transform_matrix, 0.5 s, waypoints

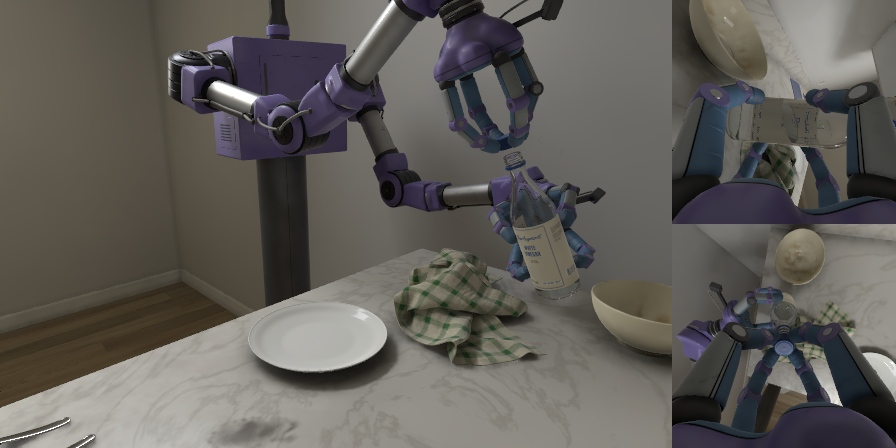R 769 -17 1196, 26 29 -92, -39 -84 -38, 25, tips 0 -22 178, 23 0 177, -1 22 177, -22 0 178. L 814 48 1017, 62 -76 -18, 42 13 90, 86, tips 0 54 177, 52 3 178, -3 -52 177, -53 -6 178. Camera 1179 -618 1247, -79 55 -26, 57 82 -2
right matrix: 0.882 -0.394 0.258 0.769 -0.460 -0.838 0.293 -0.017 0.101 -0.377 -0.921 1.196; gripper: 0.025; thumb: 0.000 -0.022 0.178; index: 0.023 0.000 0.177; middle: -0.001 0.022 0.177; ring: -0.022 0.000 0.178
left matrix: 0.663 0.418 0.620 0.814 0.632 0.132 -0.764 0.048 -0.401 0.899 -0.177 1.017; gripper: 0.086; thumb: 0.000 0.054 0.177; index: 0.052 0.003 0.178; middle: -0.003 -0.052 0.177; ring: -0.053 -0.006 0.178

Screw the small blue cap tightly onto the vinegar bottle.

right matrix: 0.882 -0.394 0.258 0.771 -0.460 -0.838 0.293 -0.014 0.101 -0.377 -0.921 1.187; gripper: 0.010; thumb: 0.000 -0.010 0.171; index: 0.004 0.000 0.167; middle: 0.001 0.004 0.167; ring: -0.003 0.000 0.166
left matrix: 0.661 0.423 0.620 0.814 0.628 0.141 -0.765 0.048 -0.411 0.895 -0.172 1.018; gripper: 0.071; thumb: -0.002 0.034 0.171; index: 0.024 -0.018 0.166; middle: 0.018 -0.023 0.165; ring: -0.023 0.018 0.166
